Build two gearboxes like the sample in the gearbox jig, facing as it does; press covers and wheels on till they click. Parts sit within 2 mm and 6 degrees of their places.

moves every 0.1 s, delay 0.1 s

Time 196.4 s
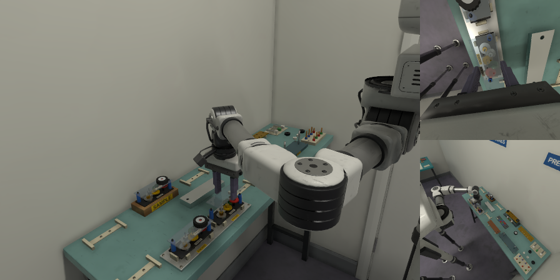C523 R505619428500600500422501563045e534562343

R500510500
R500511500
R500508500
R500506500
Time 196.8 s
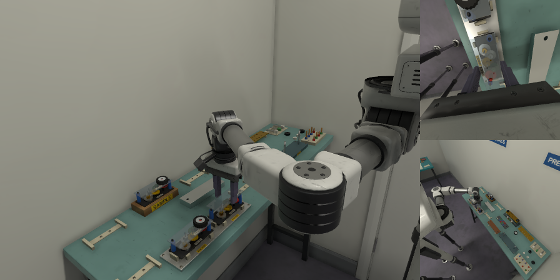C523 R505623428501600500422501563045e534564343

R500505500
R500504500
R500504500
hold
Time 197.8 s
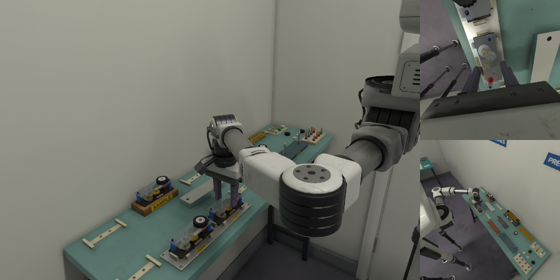C523 R506625428500600500422500563045e534565343

R500516500
hold
R500515500
R500510500
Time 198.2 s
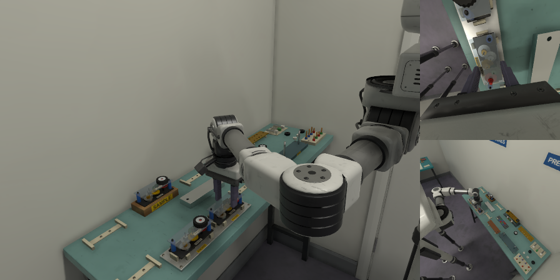C523 R505626429500600500422500563045e534565343

R500505500
R500501500
R500498500
R500497500
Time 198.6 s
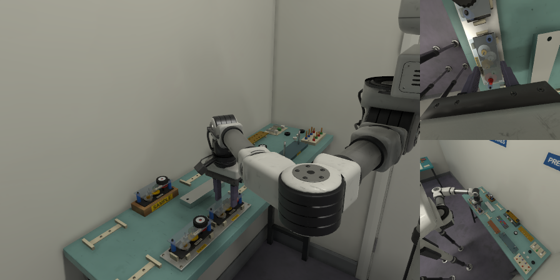C523 R505625429500600500422501563045e534564343

hold
hold
hold
R500501500
R500503500500500500510
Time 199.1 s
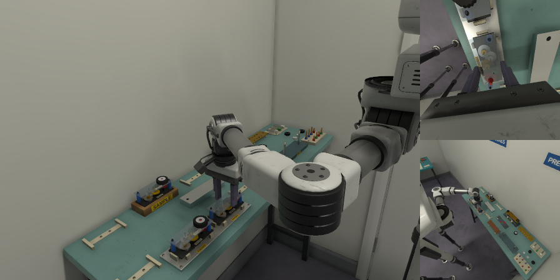C523 R505625429501600500422501563045e534564343

R500502500500500500509
R500501500
hold
hold
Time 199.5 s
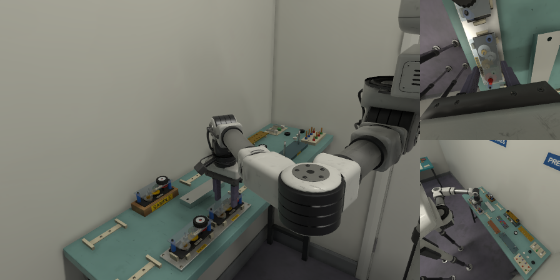C523 R505626429500600500422501563054e534564343

hold
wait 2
R500493500
R501486502
R504480510
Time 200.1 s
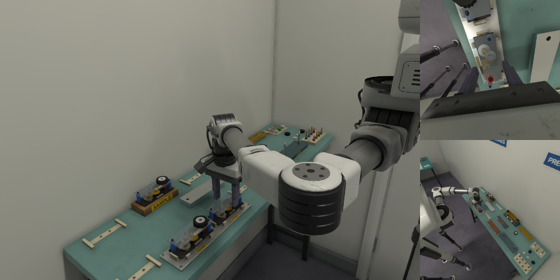C523 R506623429500600500422501563054e534563343

R508479520500498500495e486493513
R513486534500497500500
R518495545500496500500
R519499551500496500500
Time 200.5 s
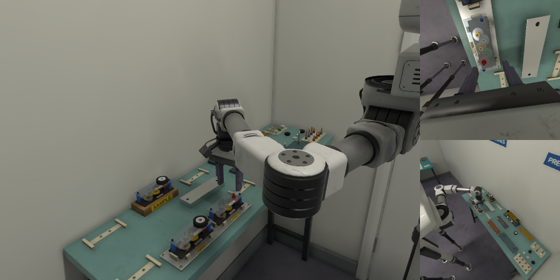C523 R511617442500600499420501560049e526560353

R520500552501496500500
R520500552501496500500
R520500551501495500500
R520500551500495500500
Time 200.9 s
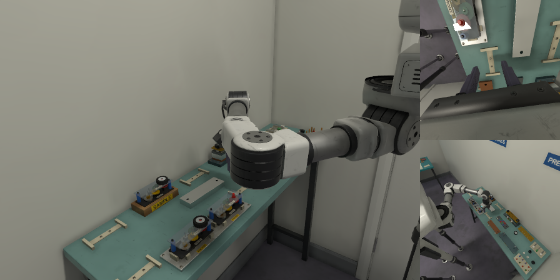C523 R519617463500600500416500554049e515559373

R520500551500496500500e484502554
R520500552501496500500e487503555
R520500551501496500500e491501554
R520499551501496500500e495498556
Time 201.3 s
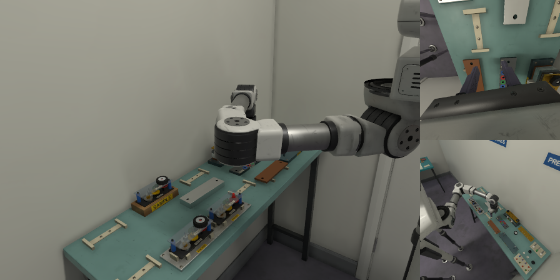C523 R527616485500600500413500549049e509559396

R521502551500496500500e498501555
R520500551501496500500e502499555
R520499551501496500500e505499553
R520500551501495500500e509500554
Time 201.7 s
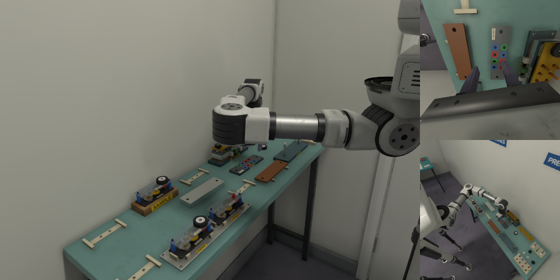C523 R536617506500600500410500544049e510559419

R520501551500495500500e512501553
R520503550500496500500
R520504550501496500500
R520509550501496500500
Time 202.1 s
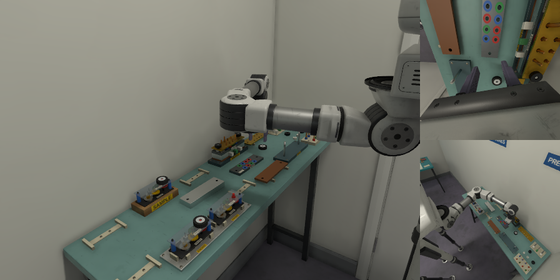C523 R544618527500600499407501538049e516559441

R518514548501496500500
R515522540501497500500
R511527529501498501500
R506525517
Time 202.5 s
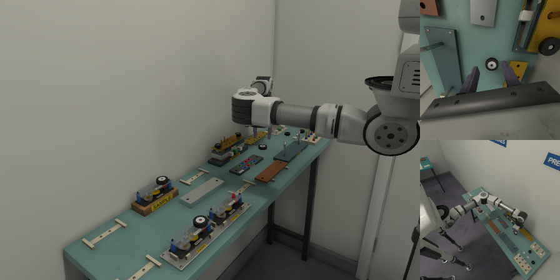C523 R551626544500600500406500533049e525563458

R502519507500499500500
R499510501
hold
R500500500
